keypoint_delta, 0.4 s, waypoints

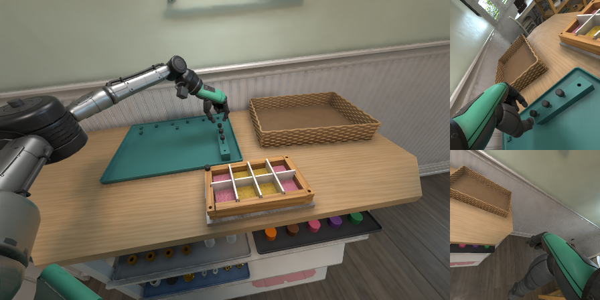R 471 94 99, 0 100 0, 39 0 92, 96, tips 15 -12 123, 21 106 124, 4 106 125, -13 107 122, -28 104 102. L -46 300 558, 3 99 15, -99 5 -13, 13, tips 15 -27 124, 15 -67 125, 7 -43 74, -10 -40 66, -21 -39 60. Base. Head 23 29. Camera 387, -5 63 78, 100 8 0

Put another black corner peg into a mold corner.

R500500500 L500518500495499500504499501t500499500i500501500m500500500r500499499l500500500 B500500500 E501500
